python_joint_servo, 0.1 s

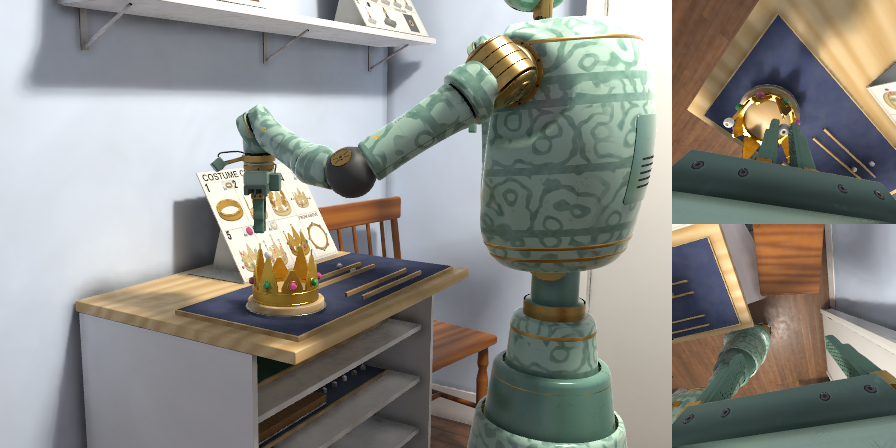R joints 49 86 -24 115 149 -140 82, 351 -448 370, 0 0 -100, 0 -100 0, 110. L joints 51 31 -29 79 99 -140 -77, 537 316 181, 0 -1 -100, 49 -87 0, 14. Torso joints 372. Base. Camera -399 1486 438, 53 -83 -17, -84 -54 0
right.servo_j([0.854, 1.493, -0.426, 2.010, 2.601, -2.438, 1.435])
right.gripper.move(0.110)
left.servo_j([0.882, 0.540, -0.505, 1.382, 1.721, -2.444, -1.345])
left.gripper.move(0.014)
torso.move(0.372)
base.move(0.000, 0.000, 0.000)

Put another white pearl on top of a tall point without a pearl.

left.servo_j([0.873, 0.539, -0.503, 1.386, 1.708, -2.433, -1.352])
left.gripper.move(0.000)
